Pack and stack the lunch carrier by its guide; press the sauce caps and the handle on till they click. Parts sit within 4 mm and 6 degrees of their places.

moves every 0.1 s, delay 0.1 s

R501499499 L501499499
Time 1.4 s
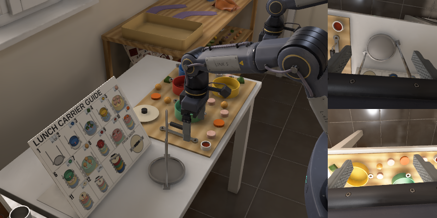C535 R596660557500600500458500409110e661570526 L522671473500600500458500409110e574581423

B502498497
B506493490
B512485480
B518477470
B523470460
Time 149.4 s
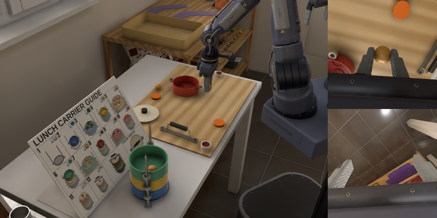C535 R677660662500600500413500451110e712570599 L540691565501600500465500406029e589572553

L463485488500497501500
L463486488500497500500
L463487488500497500500
L463488488500497500500
L464488487500497500500
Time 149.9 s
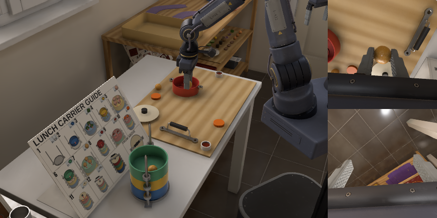C535 R677660662500600500413500451110e712570599 L520683558501600500470500404029e580574552

L464488485500497501500e481510506
L465488484500497501500
L466489482500497500500
L467489478500497500500
L470489473500496501500
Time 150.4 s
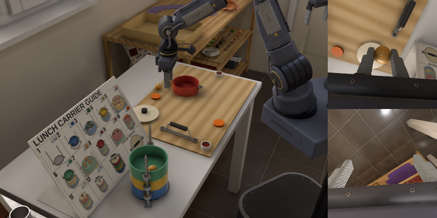C535 R677660662500600500413500451110e712570599 L500677549501600500476500403029e569579553

L475489471500497501500
L478489467500497500500
L483490465500497500500
L487491461500497501500
L491491461500497501500e489505489
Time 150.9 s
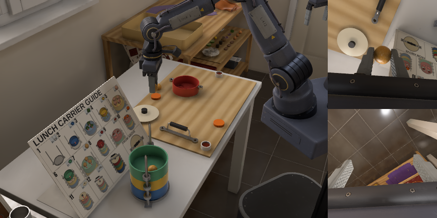C535 R676660662500600500413500451110e712570599 L488672532500600500482500402029e560584548

L494492461500497500500
L497493459500497500500
L499493459500497501500
L501494458500497500500
L501494459500497500500
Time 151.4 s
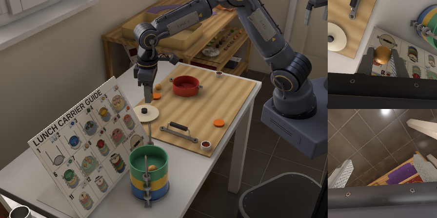C535 R676660662500600500413500451110e712570599 L485668510500600500487500401029e555586540

L501495459499497500500
L501495459500497500500
L500496459500497500500
L499496459500497501500e486512485
L497497460500497501500
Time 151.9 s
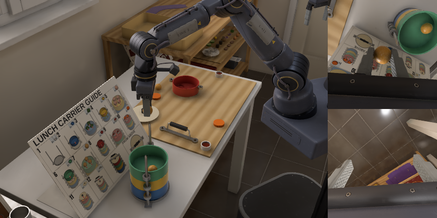C535 R676660662500600500413500451110e712571599 L485666488500600500493500400029e549589531

L495497460
L491498460500499500500
L488500463499499500500
L487502470
L491502481
